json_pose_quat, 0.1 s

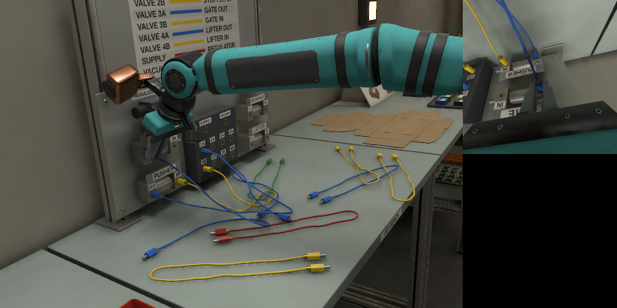R 733 550 171, 48 32 -82, -55 83 0, 13. Camera -236 702 472, 90 -31 -31, -35 -93 -7
{"arm": {"position": [0.733, 0.550, 0.171], "rotation": [0.291, -0.276, 0.912, 0.086], "gripper": 0.013}}

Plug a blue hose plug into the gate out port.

{"arm": {"position": [0.735, 0.551, 0.171], "rotation": [0.296, -0.275, 0.911, 0.089], "gripper": 0.000}}
